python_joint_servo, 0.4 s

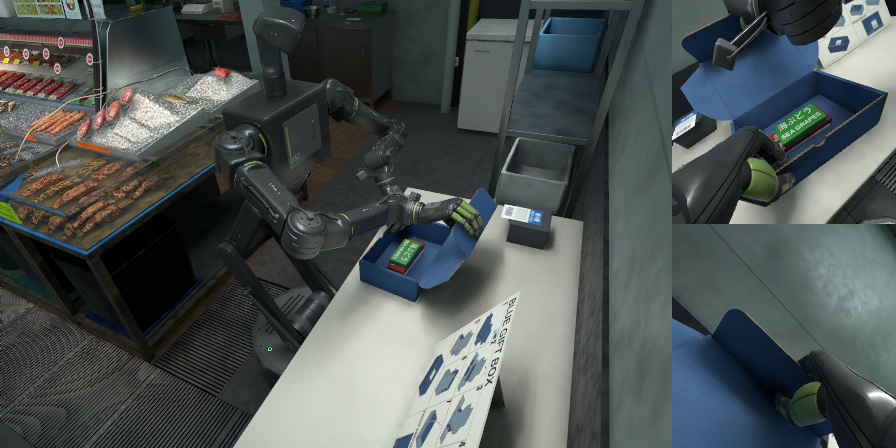R joints 74 22 -101 96 -27 -75 99, 628 -17 216, 86 0 -51, 51 16 85, 0, tips 16 43 122, 21 57 124, 4 55 125, -12 54 122, -28 55 109. L joints 33 45 -64 135 20 -77 73, 352 75 62, -4 -24 -97, -99 15 1, 0, tips 16 -39 124, 21 -53 125, 4 -52 124, -13 -50 122, -27 -52 109. Torso joints 438. Base. Camera 813 -859 870, -47 65 -60, 84 54 -7
right.servo_j([1.294, 0.384, -1.758, 1.678, -0.477, -1.301, 1.724])
right.gripper.move(0.000)
right.move_thumb(0.016, 0.043, 0.122)
right.move_index(0.021, 0.057, 0.124)
right.move_middle(0.004, 0.055, 0.125)
right.move_ring(-0.012, 0.054, 0.122)
right.move_little(-0.028, 0.055, 0.109)
left.servo_j([0.568, 0.777, -1.123, 2.355, 0.345, -1.337, 1.273])
left.gripper.move(0.000)
left.move_thumb(0.016, -0.039, 0.124)
left.move_index(0.021, -0.053, 0.125)
left.move_middle(0.004, -0.052, 0.124)
left.move_ring(-0.013, -0.050, 0.122)
left.move_little(-0.027, -0.052, 0.109)
torso.move(0.438)
base.move(0.000, 0.000, 0.000)

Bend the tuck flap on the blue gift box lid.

right.servo_j([1.211, 0.309, -1.810, 1.438, -0.683, -1.256, 1.895])
right.gripper.move(0.001)
right.move_thumb(0.016, 0.040, 0.123)
right.move_index(0.021, 0.060, 0.125)
right.move_middle(0.004, 0.058, 0.125)
right.move_ring(-0.013, 0.056, 0.122)
right.move_little(-0.028, 0.057, 0.109)
left.servo_j([0.568, 0.778, -1.122, 2.357, 0.345, -1.337, 1.274])
left.move_thumb(0.017, -0.052, 0.119)
left.move_index(0.020, -0.045, 0.122)
left.move_ring(-0.013, -0.049, 0.122)
left.move_little(-0.028, -0.052, 0.109)
torso.move(0.437)
